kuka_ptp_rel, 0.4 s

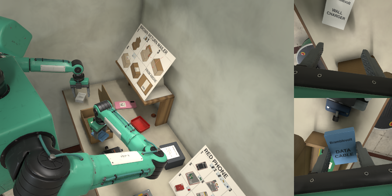R joints 61 10 -94 98 62 -80 -15, 431 92 128, -2 10 -99, -97 -26 0, 52. L joints 19 60 -34 94 67 -78 -107, 507 455 97, 1 -13 -99, 81 -58 8, 80. Torso joints 808. Camera 46 -576 1106, 54 52 -67, 77 -63 13

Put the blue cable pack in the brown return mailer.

R: PTP_REL {A1 -3.40, A2 -8.92, A3 2.97, A4 -10.71, A5 -5.30, A6 2.57, A7 18.37}
R: GRIP(41.7)
L: PTP_REL {A1 4.44, A2 -0.65, A3 -2.98, A4 -7.66, A5 -3.93, A6 -1.02, A7 -12.99}
SET_torso({t1 0.9})
